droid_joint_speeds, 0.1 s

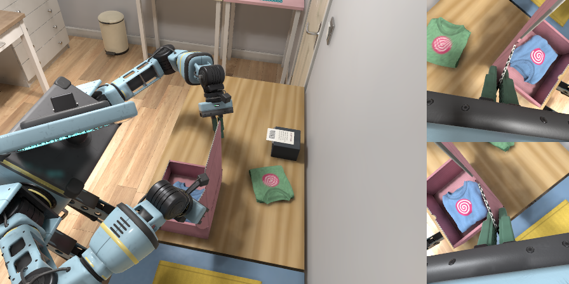R joints 151 42 -94 99 -67 66 -5, 565 -109 1006, 26 49 -83, 89 -46 1, 6. L joints 150 53 -92 98 -64 72 -16, 567 198 1011, 26 -50 -82, -89 -46 0, 6. Torso joints 266. Base. Camera 679 -619 1813, -11 69 -71, 98 20 4

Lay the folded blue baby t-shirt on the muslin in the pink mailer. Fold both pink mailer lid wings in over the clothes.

[0.01, -0.02, 0.12, 0.23, -0.45, 0.09, 0.98, 0.94, 0.16, 0.06, -0.14, 0.33, -0.36, -0.17, 0.90, 0.93, -0.002, 0.000, 0.000, 0.00]
